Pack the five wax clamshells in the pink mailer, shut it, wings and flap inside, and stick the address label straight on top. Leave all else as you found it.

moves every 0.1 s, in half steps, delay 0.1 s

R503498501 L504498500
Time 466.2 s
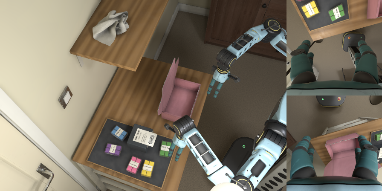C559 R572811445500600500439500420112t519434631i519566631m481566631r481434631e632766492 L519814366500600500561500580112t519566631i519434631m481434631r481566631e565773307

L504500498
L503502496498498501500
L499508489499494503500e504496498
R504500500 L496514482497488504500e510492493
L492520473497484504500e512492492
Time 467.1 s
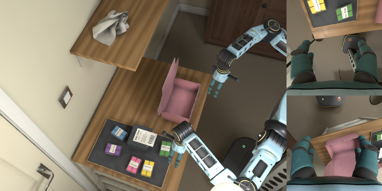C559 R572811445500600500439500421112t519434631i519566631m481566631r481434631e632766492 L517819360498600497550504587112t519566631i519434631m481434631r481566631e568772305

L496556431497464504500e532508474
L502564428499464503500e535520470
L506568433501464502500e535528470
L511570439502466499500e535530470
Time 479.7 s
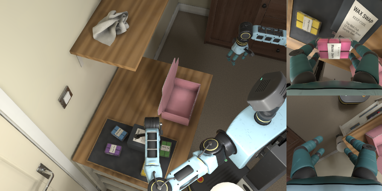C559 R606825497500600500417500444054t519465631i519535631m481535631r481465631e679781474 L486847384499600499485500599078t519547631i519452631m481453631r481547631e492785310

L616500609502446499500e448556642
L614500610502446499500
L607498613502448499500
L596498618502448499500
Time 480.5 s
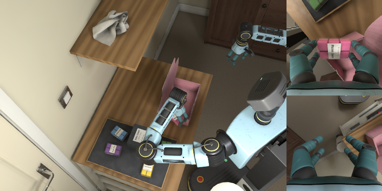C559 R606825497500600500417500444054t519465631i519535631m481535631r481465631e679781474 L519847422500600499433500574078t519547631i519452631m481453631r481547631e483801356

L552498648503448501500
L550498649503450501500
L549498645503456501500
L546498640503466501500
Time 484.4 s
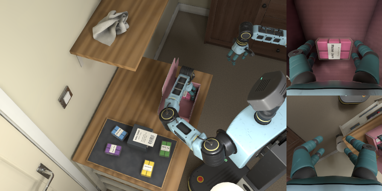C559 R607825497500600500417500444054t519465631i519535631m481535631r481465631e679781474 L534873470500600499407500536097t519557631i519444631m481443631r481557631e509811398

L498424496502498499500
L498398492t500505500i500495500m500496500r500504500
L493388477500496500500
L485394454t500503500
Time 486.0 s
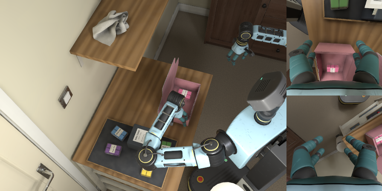C559 R606825497500600500417500444054t519465631i519535631m481535631r481465631e679781474 L514847414500600501405499530106t519561631i519439631m481439631r481561631e482800347

L384500391497496499500
L377500403
L368502421498496501500
L360504438
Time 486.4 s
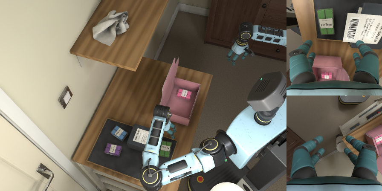C559 R606825496500600500417500444054t519465631i519535631m481535631r481465631e679781474 L496847397501600500404501528106t519561631i519439631m481439631r481561631e485792323

L351508456499496503500
L347510466499496503500
L343510472
L344512474499496503500
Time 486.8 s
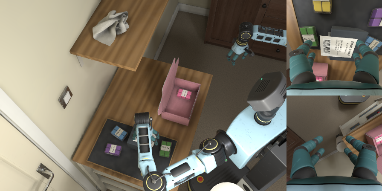C559 R606825497500600500417500444054t519465631i519535631m481535631r481465631e679781474 L474848390501600500404501527106t519561631i519439631m481439631r481561631e489788316

L343512477
L345512476499496503500
L348512479
L358510481501496502500e478520561
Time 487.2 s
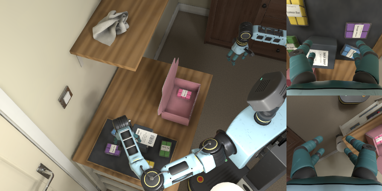C559 R606825496500600500417500444054t519465631i519535631m481535631r481465631e679781474 L449850387501600500403501525106t519561631i519439631m481439631r481561631e487790320

L384510484
L414506487500498504500
L450504493
L476500496
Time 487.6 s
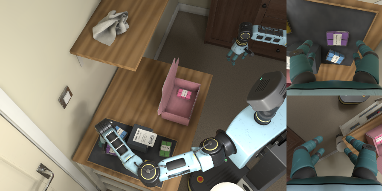C559 R606825497500600500417500444054t519465631i519535631m481535631r481465631e679781474 L431852384502600500403502524106t519561631i519439631m481439631r481561631e484793328

hold
hold
hold
hold
hold
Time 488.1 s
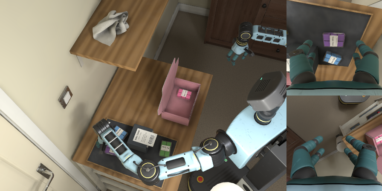C559 R606825496500600500417500444054t519465631i519535631m481535631r481465631e679780474 L429852384500600500403500524106t519561631i519439631m481439631r481561631e484793330

hold
L505498502
hold
hold
hold
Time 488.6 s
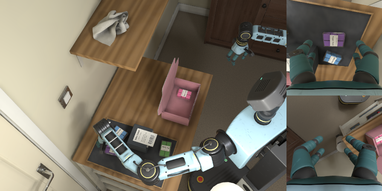C559 R606825496500600500417500444054t519465631i519535631m481535631r481465631e679780474 L429852384500600500403500524106t519561631i519439631m481439631r481561631e484793330

hold
L503510501
L505524502500502500500
L505550502
L505570502500504500500t500495500i500505500m500505500r500495500
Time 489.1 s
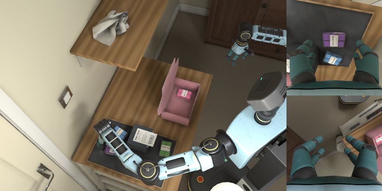C559 R606825496500600500417500444054t519465631i519535631m481535631r481465631e679780474 L429853384500600500403500524106t519561631i519439631m481439631r481561631e483794330

L505582502
L503580501t500495500i500505500m500505500r500495500
L503566501t500495500i500505500m500505500r500495500
L504548498t500495500i500505500m500505500r500495500
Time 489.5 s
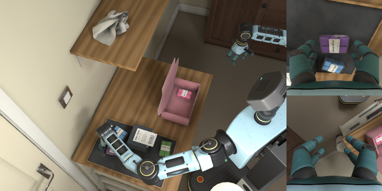C559 R606825497500600500417500444054t519465631i519535631m481535631r481465631e679780474 L430866385500600499403500525095t519555631i519444631m481444631r481556631e483797332

L504530498t500495500i500505500m500505500r500495500
Lt500495500i500505500m500505500r500495500
L502506499t500495500i500505500m500505500r500495500
Lt500499500i500505500m500505500r500495500
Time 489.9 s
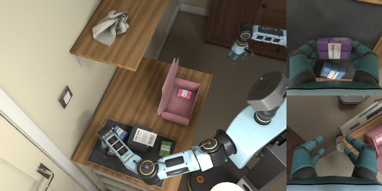C559 R606825496500600500417500444054t519465631i519535631m481535631r481465631e679780474 L430871385500600499403500525083t519549631i519450631m481450631r481550631e484799333

Lt500501500i500500499m500501500r500495500
Lt500494501i500507501m500507501r500493501
Lt500488500i500516500m500516500r500484500
Lt500484500i500523500m500523500r500477500
Lm500523499r500477499
Li500523499r500478499
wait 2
L502488499
L502474499
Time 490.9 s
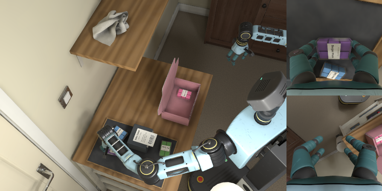C559 R606825496500600500417500444054t519465631i519535631m481535631r481465631e679780474 L430871385500600500403500525078t519547631i519452631m481452631r481547631e484799333

L502446499
L502422499
L506400499500502500500
L516392501
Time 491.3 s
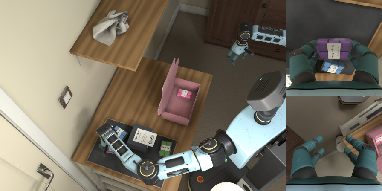C559 R606825496500600500417500444054t519465631i519535631m481535631r481465631e679780474 L430863385500600500403500525078t519547631i519452631m481452631r481547631e484797331

L537398504
L564418509500504500500
L595444515
L624470519499504498500
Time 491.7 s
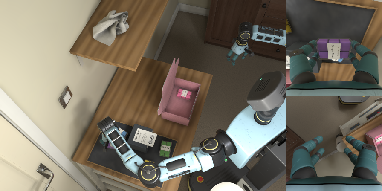C559 R606825496500600500417500444054t519465631i519535631m481535631r481465631e679780474 L434850386499600500404499526078t519547631i519452631m481452631r481547631e484793327

L641486522
L650494522499504498500
L652498523
L654500522501504497500
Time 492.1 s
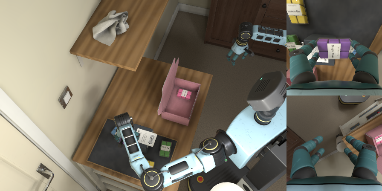C559 R606825496500600500417500444054t519465631i519535631m481535631r481465631e679780474 L456846390498600499404499528078t519547631i519452631m481452631r481547631e487790320

L654500522
L654500522500504496500
L655500524
L652500526500504496500
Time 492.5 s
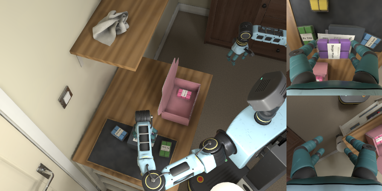C559 R606825496500600500417500444054t519465631i519535631m481535631r481465631e679780474 L479846393498600500405499530078t519547631i519452631m481452631r481547631e488788317

L647500535
L639500547501504497500e473532570
L628500565499504498500
L616498587499504498500
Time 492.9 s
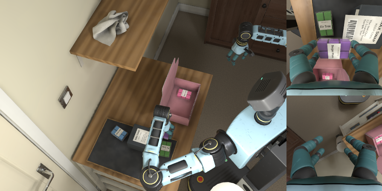C559 R606825496500600500417500444054t519465631i519535631m481535631r481465631e679781474 L500847399499600500405499531078t519547631i519452631m481452631r481547631e486791323

L602498602499504498500
L589498617
L573500627502504499500
L561500635502504499500
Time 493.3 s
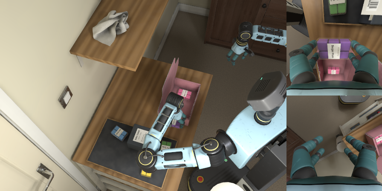C559 R606825497500600500417500444054t519465631i519535631m481535631r481465631e679781474 L515847415500600499406500533078t519547631i519452631m481452631r481547631e482799345

L552498639
L549498641502504499500
L544498636
L540498627
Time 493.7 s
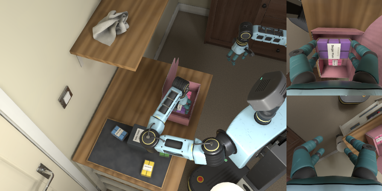C559 R606825497500600500417500444054t519465631i519535631m481535631r481465631e679781474 L523847434500600498406501535078t519547631i519452631m481452631r481547631e486803369

L532498604
L523500577
L513498547
hold
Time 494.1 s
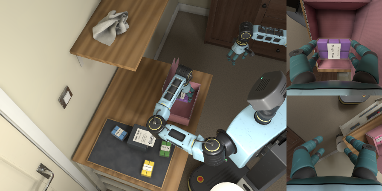C559 R607825497500600500417500444054t519465631i519535631m481535631r481465631e679781474 L528847452500600498407501536078t519547631i519452631m481452631r481547631e494803385

hold
hold
L499500498
hold
hold
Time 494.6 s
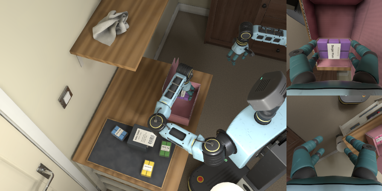C559 R607825497500600500417500444054t519465631i519535631m481535631r481465631e679781474 L529847455500600499407500536078t519547631i519452631m481452631r481547631e495803387

hold
L498500496
L497500495
hold
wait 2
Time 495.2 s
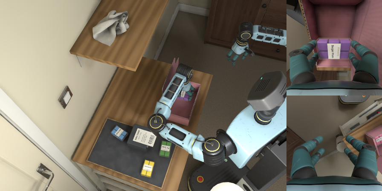C559 R607825497500600500417500444054t519465631i519535631m481535631r481465631e679781474 L529847455500600499407500536078t519547631i519452631m481452631r481547631e495803387

hold
L499508498
L499522498
L498546496
L500566496
L500584496
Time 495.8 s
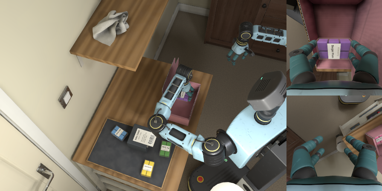C559 R607825497500600500417500444054t519465631i519535631m481535631r481465631e679781474 L528850455500600499407500536078t519547631i519452631m481452631r481547631e495804387

L501592497
L500590496
L500580496t500489500i500517500m500517500r500484500
L500562496t500496500i500506500m500506500r500495500
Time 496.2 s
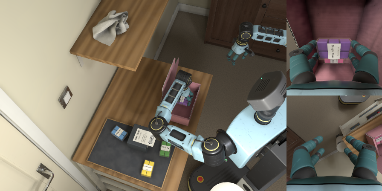C559 R606825497500600500417500444054t519465631i519535631m481535631r481465631e679781474 L528863455500600499406501535078t519547631i519452631m481452631r481547631e496809385

L501544497t500501500i500499500m500499500r500501500
L499526498t500503500i500497500m500497500r500503500
L501514497t500505500i500495500m500495500r500505500
Lt500509500i500491500m500491500r500509500
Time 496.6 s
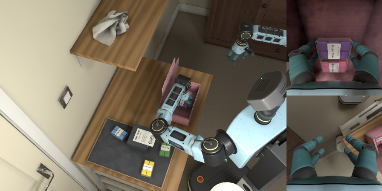C559 R607825497500600500417500444054t519465631i519535631m481535631r481465631e679781474 L528872454500600499407500536083t519549631i519450631m481450631r481549631e497813385

Lt500507500i500494500m500494500r500507500
Li500497500m500497500r500504500
hold
hold
L499484498
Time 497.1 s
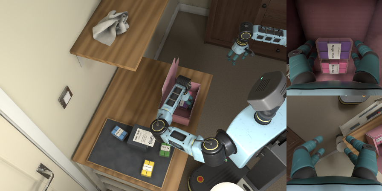C559 R607825497500600500417500444054t519465631i519535631m481535631r481465631e679781474 L529873454500600499407500536097t519557631i519443631m481444631r481556631e497813385

L499466498500502500500
L499432498500504500500
L499406494500506500500t500499500i500501500m500501500r500499500
L494392483500506500500t500495501i500507501m500507501r500493501
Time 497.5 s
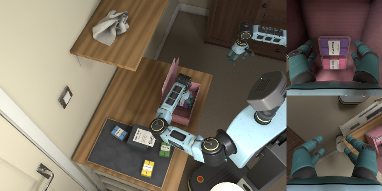C559 R606825497500600500417500444054t519465631i519535631m481535631r481465631e679781474 L529869454500600500407500536097t519557631i519443631m481444631r481556631e497812385

L490394465500508500500t500499500i500501500m500501500r500499500
L482416433500508500500t500496501i500507501m500506501r500494501
L473440405500508500500t500501499i500498499m500498499r500502499
L465464379498508501500e447478401
